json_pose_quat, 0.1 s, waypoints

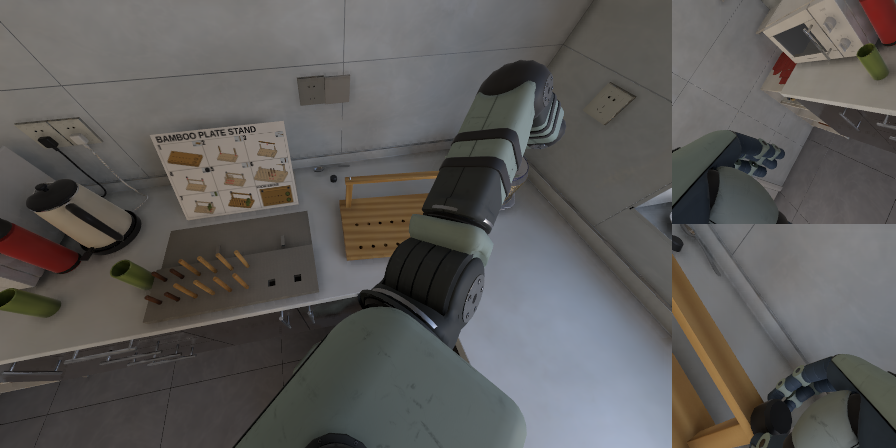R 188 -726 985, 0 0 -100, 86 -52 0, 25, tips 12 20 105, 20 57 105, 5 57 106, -9 33 55. L 411 455 1155, 0 0 -100, -82 -58 -1, 81, tips 13 10 103, 18 -89 104, 3 -89 105, -11 -90 102. Base. Head -48 56. Camera 100 -55 1501, 37 -41 -83, -74 -67 0
{"right": {"position": [0.188, -0.726, 0.985], "rotation": [0.000, 0.871, 0.492, 0.000], "gripper": 0.025, "thumb": [0.012, 0.020, 0.105], "index": [0.020, 0.057, 0.105], "middle": [0.005, 0.057, 0.106], "ring": [-0.009, 0.033, 0.055]}, "left": {"position": [0.411, 0.455, 1.155], "rotation": [0.002, -0.888, 0.459, -0.001], "gripper": 0.081, "thumb": [0.013, 0.010, 0.103], "index": [0.018, -0.089, 0.104], "middle": [0.003, -0.089, 0.105], "ring": [-0.011, -0.090, 0.102]}, "base": [0.000, 0.000, 0.000], "head": [-0.837, 0.986]}

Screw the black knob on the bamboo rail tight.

{"right": {"position": [0.187, -0.726, 0.985], "rotation": [-0.001, 0.888, 0.459, 0.000], "gripper": 0.009, "thumb": [0.013, 0.029, 0.103], "index": [0.020, 0.055, 0.105], "middle": [0.005, 0.053, 0.103]}, "left": {"rotation": [0.002, -0.887, 0.461, -0.001]}, "base": [0.000, 0.000, 0.001], "head": [-0.835, 0.986]}
